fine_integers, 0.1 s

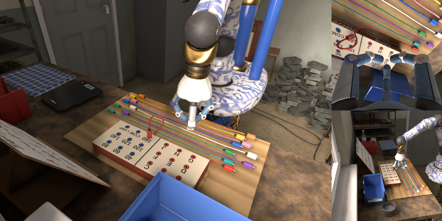R 525 86 150, 1 -1 -100, 9 100 -1, 17, tips 0 -17 132, 15 8 133, -14 8 132. Base. Camera 968 263 521, -71 -41 -58, -52 85 3
52522,8599,15004,1372,31320,-107,1715,0,-1662,13238,1457,838,13293,-1398,839,13217,0,0,0

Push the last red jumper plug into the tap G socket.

51461,14023,13172,3212,31253,1,1698,0,-1699,13256,1458,901,13240,-1384,838,13222,-2,-2,0
